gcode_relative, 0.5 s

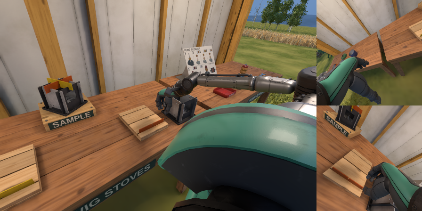R 342 -602 116, 6 -3 -100, 95 -30 7, 24, tips 15 28 124, 21 66 125, 4 66 125, -13 67 121, -27 69 109. L 359 445 341, 0 0 -100, -100 -1 0, 96, tips 15 12 123, 21 -106 124, 4 -106 125, -13 -107 122, -28 -104 102. Base. Head -59 30. Camera 85 -77 508, 40 -74 -54, -85 -52 7

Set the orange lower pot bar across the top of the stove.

T1 G91 G1 X27.9 Y57.3 Z-34.3 A0.2 B0.0 C-1.3 S23.8
